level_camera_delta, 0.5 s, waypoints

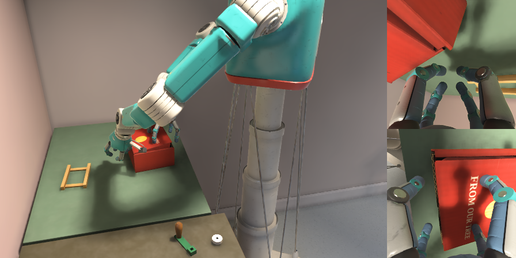R -122 636 1178, -14 99 -4, -89 -10 44, 108, tips 0 -60 123, 62 0 123, 0 62 123, -59 0 124. L -290 667 1093, -35 86 38, 32 49 -81, 26, tips 0 20 123, 20 0 123, 0 -19 123, -20 0 123. Base. Camera 733, 0 46 89, 100 0 0

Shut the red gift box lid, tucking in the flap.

R506513501503500490497t500500500i497500501m500497500r499500500 L500500500500500500500t500500500i500500500m500500500r500500500 B500500500
